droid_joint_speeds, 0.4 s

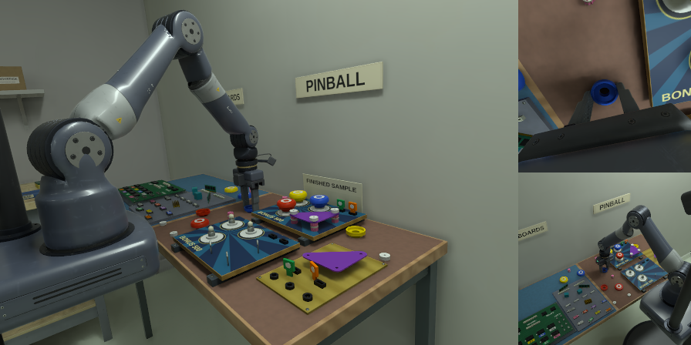R joints -16 56 82 0 42 17, 530 139 4, 0 0 -100, -1 -100 0, 44. Torso joints 495. Base. Camera 8 -665 312, 56 80 -21, 80 -59 -9

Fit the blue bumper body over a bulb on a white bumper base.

[0.10, -0.36, 0.24, 0.00, 0.11, -0.10, 0.69, 0.000, 0.000, 0.000, 0.000]
